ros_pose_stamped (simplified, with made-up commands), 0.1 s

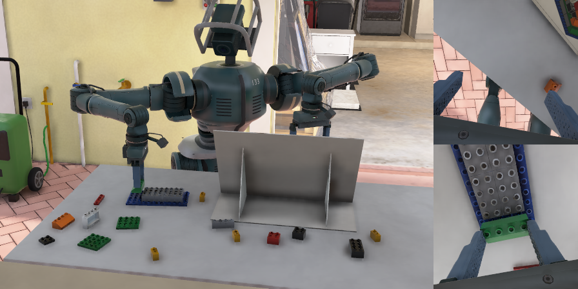R 303 -419 67, 0 -1 -100, 92 -39 0, 56. L 389 138 140, -1 -1 -100, 0 -100 1, 110. Base. Camera 1867 -756 737, -88 34 -33, 36 93 1
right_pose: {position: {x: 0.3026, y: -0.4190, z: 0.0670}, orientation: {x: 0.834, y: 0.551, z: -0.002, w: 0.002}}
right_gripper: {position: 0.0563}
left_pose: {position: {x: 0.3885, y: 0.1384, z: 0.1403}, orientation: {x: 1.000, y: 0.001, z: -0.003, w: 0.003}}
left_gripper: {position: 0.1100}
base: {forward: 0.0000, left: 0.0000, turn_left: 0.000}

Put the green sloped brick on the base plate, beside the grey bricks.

right_pose: {position: {x: 0.3020, y: -0.4213, z: 0.0627}, orientation: {x: 0.834, y: 0.551, z: -0.002, w: 0.002}}
right_gripper: {position: 0.0466}
left_pose: {position: {x: 0.3885, y: 0.1383, z: 0.1400}, orientation: {x: 1.000, y: 0.001, z: -0.003, w: 0.003}}
base: {forward: -0.0002, left: 0.0000, turn_left: 0.000}
